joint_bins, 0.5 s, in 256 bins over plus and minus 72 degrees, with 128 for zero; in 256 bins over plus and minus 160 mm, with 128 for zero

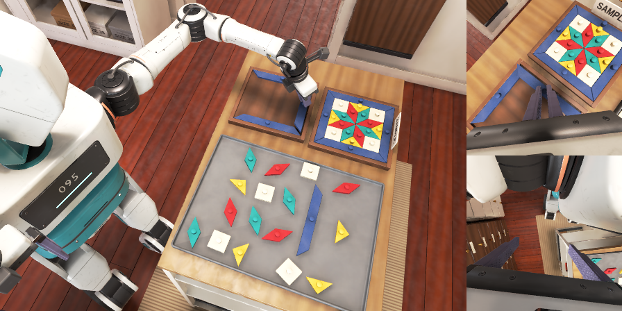R joints 123 50 -69 135 -41 104 -85, 213 -181 226, 0 0 -100, 0 100 0, 128. L joints 90 94 -86 93 -109 83 62, 392 664 59, 17 33 -93, 89 -46 0, 14. Torso joints 312. Base. Camera 599 -67 936, -28 42 -86, 83 56 1

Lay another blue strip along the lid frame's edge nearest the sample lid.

128 128 128 128 128 128 128 255 127 127 127 127 128 126 128 17 128 128 128 128
